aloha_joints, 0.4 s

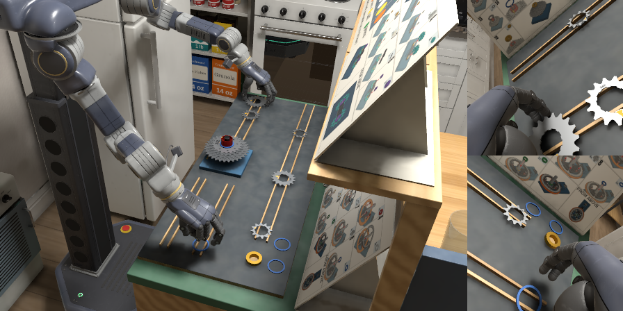R joints -20 26 60 101 3 -86 -44, 484 -341 56, 1 0 -100, 100 1 1, 57, tips 15 11 124, 24 83 125, 6 83 125, -10 40 66, -21 39 60. L joints 98 58 -106 105 44 -48 18, 434 363 28, 1 0 -100, -100 0 -1, 73, tips 15 0 125, 24 -87 125, 6 -88 125, -10 -40 66, -22 -39 59. Torso joints 663. Base. Camera 780 -1077 899, -23 76 -61, 95 30 3
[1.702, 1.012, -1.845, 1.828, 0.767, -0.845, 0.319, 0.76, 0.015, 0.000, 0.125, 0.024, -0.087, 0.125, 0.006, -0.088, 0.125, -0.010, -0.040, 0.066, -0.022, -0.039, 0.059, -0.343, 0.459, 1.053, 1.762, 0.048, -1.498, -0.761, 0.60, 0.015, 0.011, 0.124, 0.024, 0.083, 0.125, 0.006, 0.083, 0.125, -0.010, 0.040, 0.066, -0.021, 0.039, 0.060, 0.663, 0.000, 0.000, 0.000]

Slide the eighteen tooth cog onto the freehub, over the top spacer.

[1.687, 1.040, -1.826, 1.872, 0.772, -0.881, 0.361, 0.58, 0.015, -0.013, 0.125, 0.023, -0.080, 0.125, 0.006, -0.081, 0.125, -0.010, -0.040, 0.061, -0.020, -0.039, 0.056, -0.342, 0.460, 1.052, 1.763, 0.048, -1.499, -0.761, 0.60, 0.015, 0.011, 0.124, 0.024, 0.083, 0.125, 0.006, 0.083, 0.125, -0.010, 0.040, 0.066, -0.021, 0.039, 0.060, 0.662, 0.000, 0.000, 0.000]
